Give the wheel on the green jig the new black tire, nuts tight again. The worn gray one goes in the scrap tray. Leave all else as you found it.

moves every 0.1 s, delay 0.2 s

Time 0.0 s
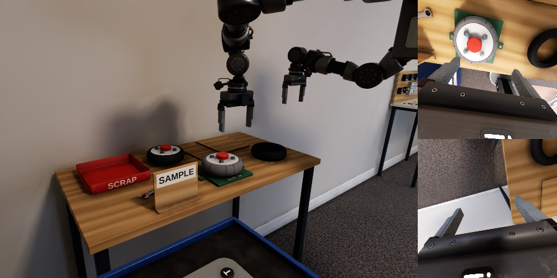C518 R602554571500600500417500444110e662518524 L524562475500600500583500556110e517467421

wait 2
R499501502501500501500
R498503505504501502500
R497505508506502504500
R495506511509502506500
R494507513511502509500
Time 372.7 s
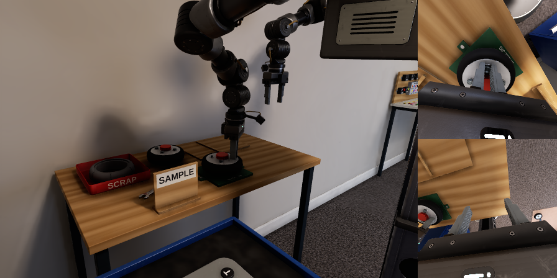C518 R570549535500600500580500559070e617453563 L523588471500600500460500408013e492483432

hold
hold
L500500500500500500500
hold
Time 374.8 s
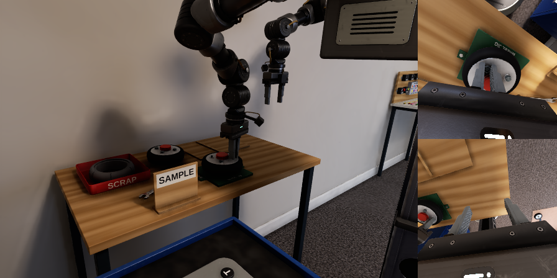C518 R570549535500600500580500559070e617453563 L523587471500600500441500420018e492481433

L500500501500439500500
L500500501500446500491
L500500500500484500500
L500500500500527500500
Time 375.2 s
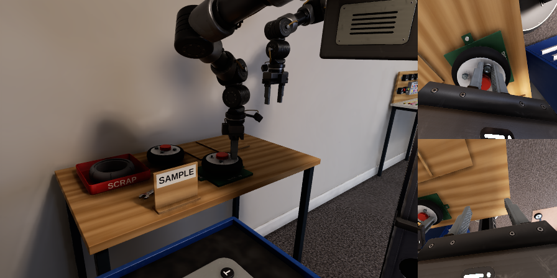C518 R570549535500600500580500559070e617453563 L523587471500600500513500401019e492488429

L500500499500555500500e501483510
L500500499500562500500
L500500499500562500500
L499500499500554500506
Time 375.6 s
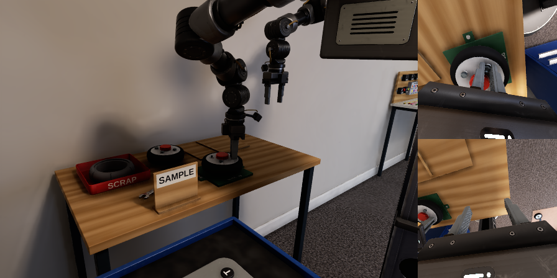C518 R570549535500600500580500559070e617453563 L523587471500600500500500400013e492487430

L500500500500516500500
L500500500500473500500e499506497
L501500500500445500500
L499500501500438500500
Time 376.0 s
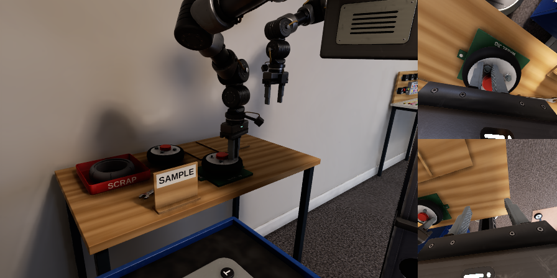C518 R570549535500600500580500559070e617453563 L523587471500600500441500420019e492482433

L500500501500438500500
L500500501500446500491
L500500500500484500500
L500500500500527500500e500490505
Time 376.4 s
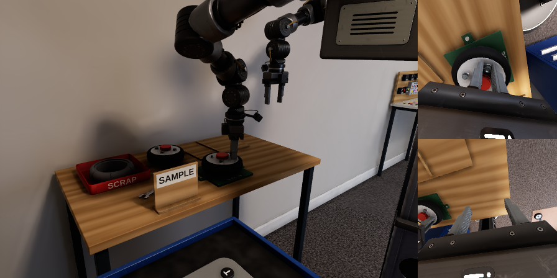C518 R570549535500600500580500559070e617453563 L523587471500600500513500401019e492488429

L500500499500555501500
L500500499500562500500
L500499499500561500500
L500499499500555500506e502481510
